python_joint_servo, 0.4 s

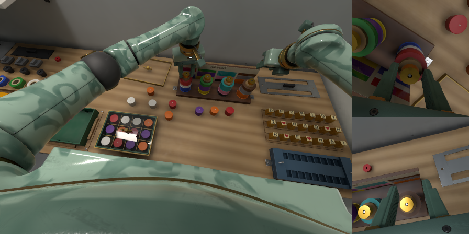R joints 59 52 -58 108 70 -89 -105, 567 -273 177, 57 1 -82, 1 -100 -1, 37. L joints 70 2 -64 60 95 -118 108, 549 24 111, 0 0 -100, -32 95 0, 37. Torso joints 354. Base. Camera 122 8 568, 43 6 -90, 14 -99 0
right.servo_j([1.033, 0.904, -1.007, 1.884, 1.222, -1.545, -1.825])
right.gripper.move(0.037)
left.servo_j([1.218, 0.042, -1.120, 1.054, 1.656, -2.065, 1.893])
left.gripper.move(0.037)
torso.move(0.354)
base.move(0.000, 0.000, 0.000)

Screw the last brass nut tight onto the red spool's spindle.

left.servo_j([1.234, 0.050, -1.151, 1.054, 1.676, -2.045, 2.774])
